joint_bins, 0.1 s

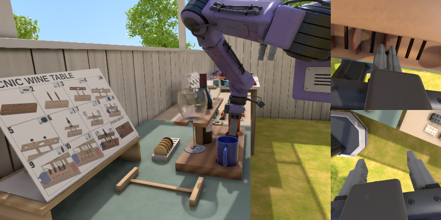R joints 153 74 46 117 -30 -106 12, 430 -297 1125, 10 18 -98, 87 -50 -1, 70. L joints 111 13 46 117 -78 -60 144, 380 56 838, 11 6 -99, 48 -88 0, 5. Torso joints 771. Base. Camera -105 809 1153, 75 -62 -24, -64 -76 -5

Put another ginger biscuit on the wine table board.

128 128 128 128 128 128 128 190 127 127 127 127 127 129 128 16 128 128 128 128
